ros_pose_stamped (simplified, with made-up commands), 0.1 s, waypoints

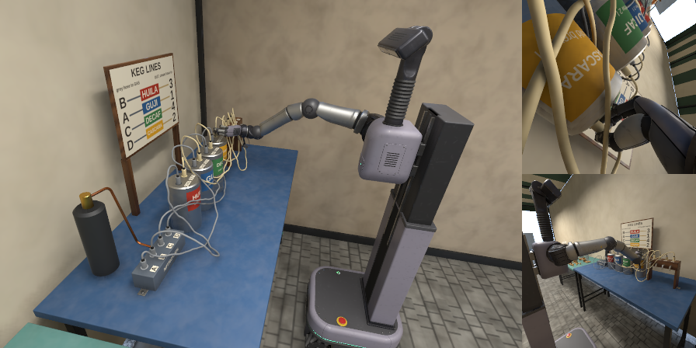R 777 -214 237, 98 -20 4, 19 96 19, 9, tips 11 27 105, 22 48 106, 6 48 106, -8 36 47. Base. Camera 352 1041 726, 13 -87 -48, -98 -18 5
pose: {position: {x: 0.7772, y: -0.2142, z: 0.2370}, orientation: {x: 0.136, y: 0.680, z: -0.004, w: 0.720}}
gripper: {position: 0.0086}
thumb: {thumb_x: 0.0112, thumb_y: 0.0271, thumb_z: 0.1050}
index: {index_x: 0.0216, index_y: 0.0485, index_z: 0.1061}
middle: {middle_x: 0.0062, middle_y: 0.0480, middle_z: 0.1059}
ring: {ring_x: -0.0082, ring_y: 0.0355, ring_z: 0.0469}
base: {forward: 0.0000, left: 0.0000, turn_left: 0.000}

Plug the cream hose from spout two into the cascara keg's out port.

pose: {position: {x: 0.7774, y: -0.2144, z: 0.2318}, orientation: {x: 0.136, y: 0.682, z: -0.006, w: 0.719}}
gripper: {position: 0.0000}
thumb: {thumb_x: 0.0146, thumb_y: 0.0459, thumb_z: 0.0988}
index: {index_x: 0.0185, index_y: 0.0377, index_z: 0.1021}
middle: {middle_x: 0.0051, middle_y: 0.0397, middle_z: 0.1020}
ring: {ring_x: -0.0081, ring_y: 0.0346, ring_z: 0.0477}
base: {forward: 0.0000, left: -0.0001, turn_left: 0.000}
